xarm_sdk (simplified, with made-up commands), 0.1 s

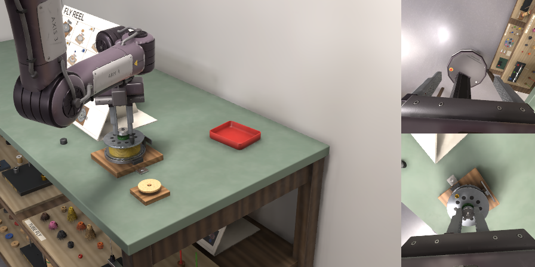R 361 -415 87, 0 0 -100, -31 -95 0, 23. L 272 142 190, 0 0 -100, 42 -91 0, 110. Base. Camera -707 -124 623, 81 -37 -45, -43 -90 -2
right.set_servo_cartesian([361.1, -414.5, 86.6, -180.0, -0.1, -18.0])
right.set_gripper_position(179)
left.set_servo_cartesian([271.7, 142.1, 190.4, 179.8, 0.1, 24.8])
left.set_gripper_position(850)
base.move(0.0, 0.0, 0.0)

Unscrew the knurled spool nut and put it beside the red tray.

right.set_servo_cartesian([360.2, -415.7, 89.2, -180.1, 0.0, -18.3])
right.set_gripper_position(71)
left.set_servo_cartesian([271.6, 142.1, 190.5, 179.8, 0.1, 24.8])
